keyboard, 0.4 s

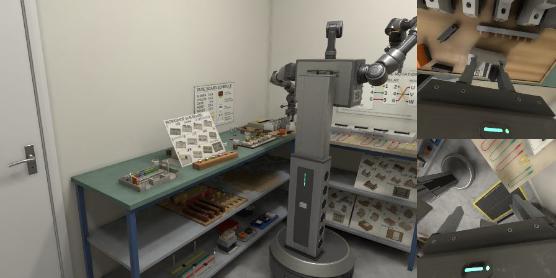R 1172 104 2055, 0 100 0, 93 0 36, 110. L 700 559 2664, 0 100 0, 72 0 69, 44. Base. Camera 635, 0 25 97, 100 1 0

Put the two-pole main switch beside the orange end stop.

L> r33 x10
